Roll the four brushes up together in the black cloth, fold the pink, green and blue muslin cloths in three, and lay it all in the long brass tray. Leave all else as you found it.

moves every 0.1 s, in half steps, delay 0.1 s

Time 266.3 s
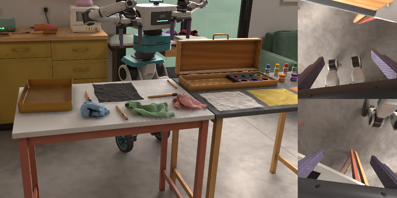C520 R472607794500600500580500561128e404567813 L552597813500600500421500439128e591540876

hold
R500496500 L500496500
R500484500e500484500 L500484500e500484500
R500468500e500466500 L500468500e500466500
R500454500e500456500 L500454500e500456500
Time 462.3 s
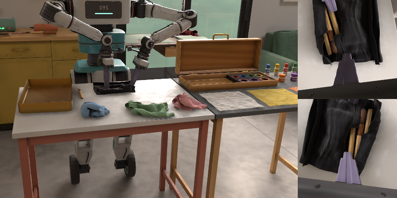C520 R443647696500600500538500408000e380544675 L477649711467594490471500596000e558557755

R486500493
R486500493
R486500495
R489500497
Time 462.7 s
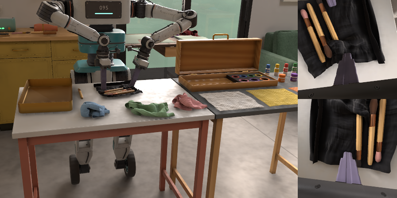C520 R440647695500600500538500408000e377544675 L477649711467594490471500596000e558557755

R491500496
R495500497
R498500499
hold
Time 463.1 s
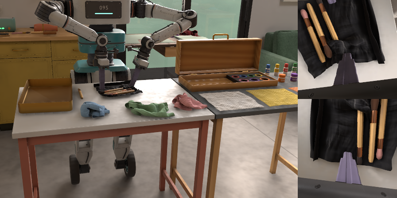C520 R439647694500600500538500408000e376544675 L477649711467594490471500596000e558557755

R499500498
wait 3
R500490500500500500510
R500482500500500500512
R500484500
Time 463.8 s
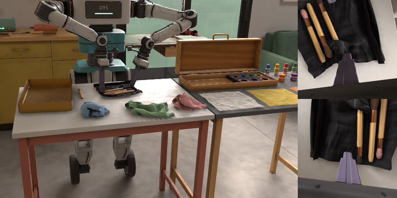C520 R439645694500600500538500408000e375542675 L477649711467594490471500596000e558557755

R502490501500498500507
R512494499500492500500
R526498497500488500503
R541500497500484500500
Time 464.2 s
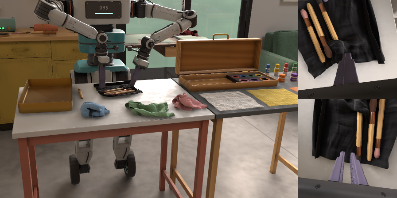C520 R440643694500600500542500409018e377542675 L477649711467594490471500596000e558557755

R549500497500484500503
R543502499500484500500
R532502498500486500500
R518504497500492500500
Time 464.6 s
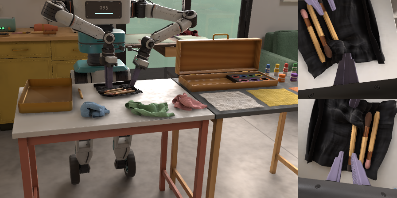C520 R450643694500600500553500415021e385544676 L477649711467594490471500596000e558557755

R506508498
R500512500
R500516500
R500518500
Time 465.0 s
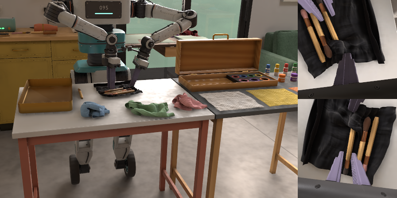C520 R451646693500600500554500416021e386545676 L477649711467594490471500596000e558557755

R500518500
R500514500
R500510500
hold
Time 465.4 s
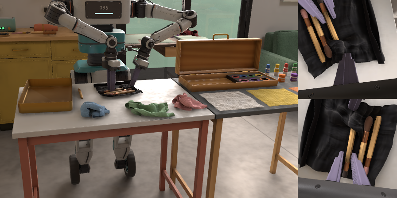C520 R451649693500600500554500416021e387547676 L477649711467594490471500596000e558557755

hold
hold
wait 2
R500500500500498500496
Re504494501
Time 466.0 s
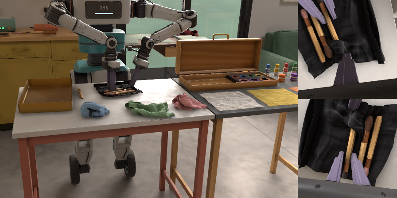C520 R451649693500600500555500416021e387547676 L477649711467594490471500596000e558557755

R500500500500500500500
hold
R500500500500500500496
hold
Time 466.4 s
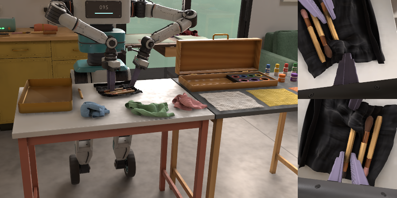C520 R451649693500600500555500416014e387546676 L477649711467594490471500596000e558556755

R502500499500500500496
hold
hold
hold
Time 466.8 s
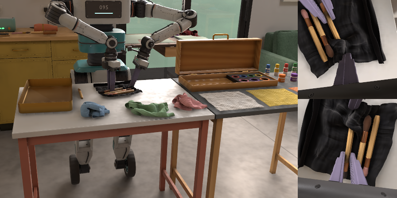C520 R451649693500600500555500416014e387547676 L477649711467594490471500596000e558556755

R495498497
R493498496
R492498494
R492498494
R490498492
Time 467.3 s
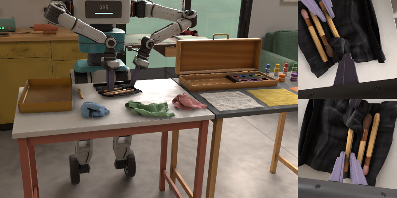C520 R450649692500600500555500416014e385546676 L477649711467594490471500596000e558556755

R487500491
R487500491
R487500491
R487500491
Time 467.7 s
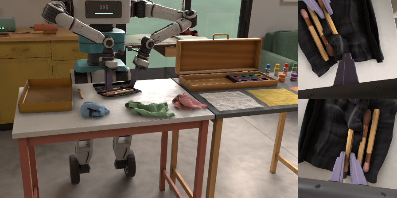C520 R447648691500600500555500416014e382546676 L477649711467594490471500596000e558556755

R485500490
R485498490
R485498490
R488500493
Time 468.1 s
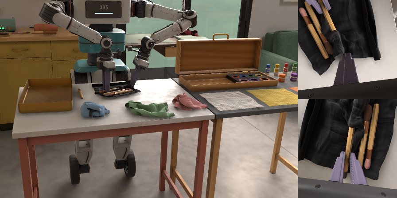C520 R444648689500600500555500416014e379545675 L477649711467594490471500596000e558557755

R490500492
R492500492
R492500494
R493500496
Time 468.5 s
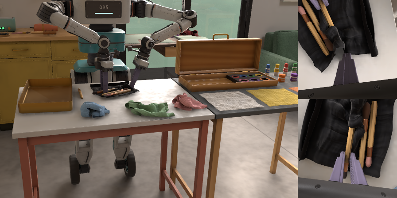C520 R442648687500600500555500416014e377545675 L477649711467594490471500596000e558556755

R493500496
hold
R498500499
hold
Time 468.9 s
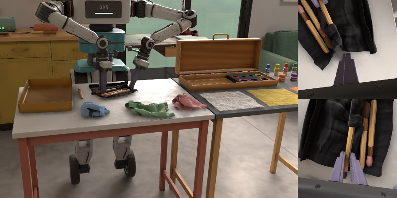C520 R441648687500600500555500416014e376545675 L477649711467594490471500596000e558556755

hold
hold
hold
L500494500
L500486500
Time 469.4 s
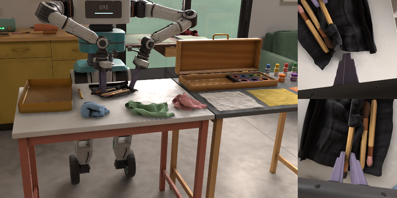C520 R441648687500600500555500416014e376545675 L477649712467594490471500596000e558556755

L500480500
L500480500499500498515
L499478496501496496500
L498476494505490495530
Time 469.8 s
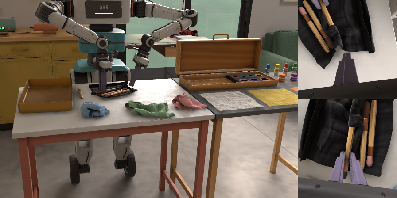C520 R441648687500600500555500416014e376545675 L477645711468594490471500596000e559554755

L495476491507486494500
L493476489506486492531
L493476487506488492500
L494478487506488492514
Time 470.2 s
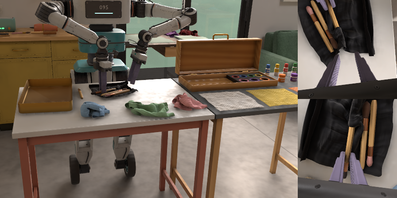C520 R441648687500600500555500416014e376545675 L476640709474596491461498592046e556552749

L495484491508486492500
L496490493506488492500
L499496496503492495500
hold
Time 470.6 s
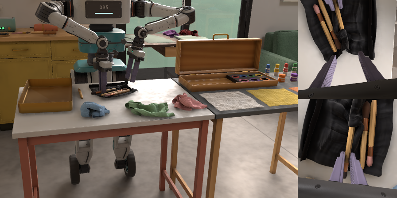C520 R441648687500600500555500416014e376545675 L475636707481598494452496588060e553550744

L500500500
hold
hold
L484506502500502500493
L470512504501504498486
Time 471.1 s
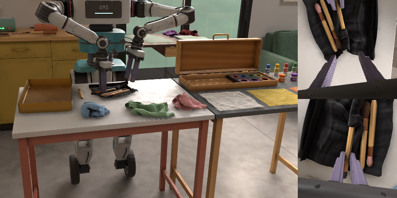C520 R441648687500600500555500416014e376545675 L475636707481598494452496588060e552551743

L468514504
L472516503499502498478
L480516501499502498500
L486516502501504498500
